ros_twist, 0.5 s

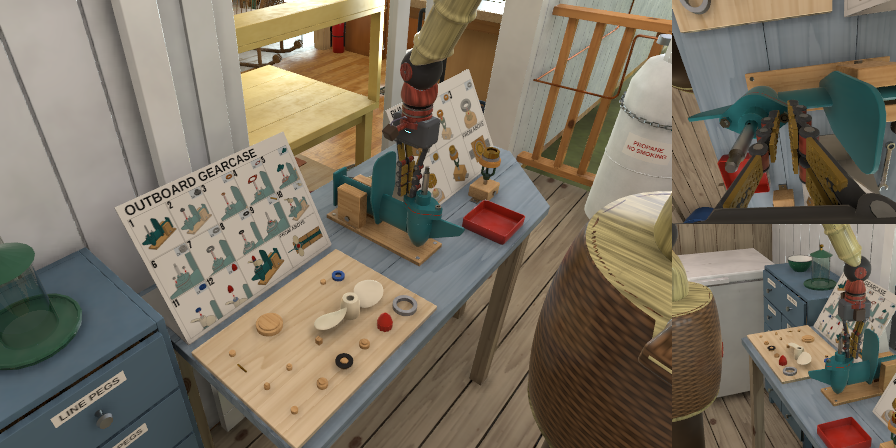R 617 -21 165, -1 0 -100, 99 17 -1, 10. Base. Camera -74 651 764, 67 -45 -60, -56 -83 0

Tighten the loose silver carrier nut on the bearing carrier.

twist: {linear: {x: -0.001, y: 0.000, z: 0.000}, angular: {x: 0.00, y: 0.00, z: -1.95}}
gripper: {position: 0.000}
cmd_vel: {linear: {x: 0.000, y: 0.000}, angular: {z: 0.000}}
